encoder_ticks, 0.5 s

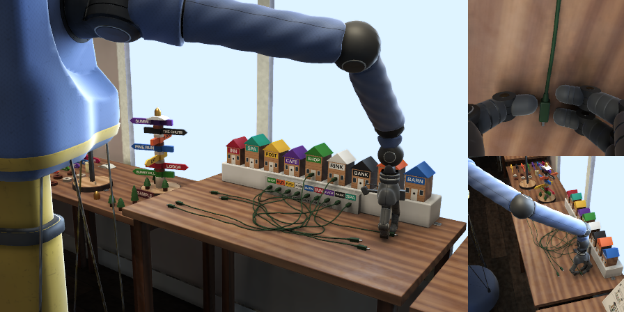R joints 63 76 -99 68 -54 5 94, 559 -893 2, 0 -3 -100, 99 -17 0, 19, tips 0 -21 158, 15 20 160, -15 20 160. Torso joints 887. Base. Camera -1039 -843 649, 93 27 -25, 28 -96 0
2761,2912,921,2818,1431,2103,3122,19,0,-21,158,15,20,160,-15,20,160,887,0,0,2048

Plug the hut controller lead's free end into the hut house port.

2763,2912,922,2821,1425,2097,3123,3,0,-15,159,15,11,160,-15,10,160,887,0,0,2048
